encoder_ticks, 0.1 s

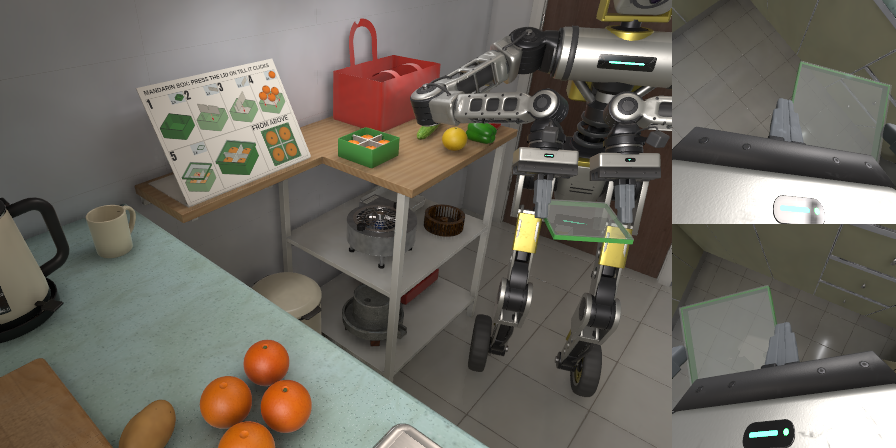R joints 62 44 -64 116 -134 83 52, 508 -152 156, 56 9 -82, 20 -98 3, 0. L joints 85 10 -92 101 -129 98 102, 475 1 154, 55 16 -82, 23 -97 -3, 0. Torso joints 411. Base. Camera 1432 -271 632, -82 -27 -51, -31 95 0
2751,2553,1322,3364,521,2990,2634,0,3012,2166,1001,3198,579,3163,3209,0,411,0,0,2048

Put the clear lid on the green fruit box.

2748,2551,1326,3372,530,2979,2636,1,3012,2162,1006,3200,574,3149,3210,0,411,0,0,2007
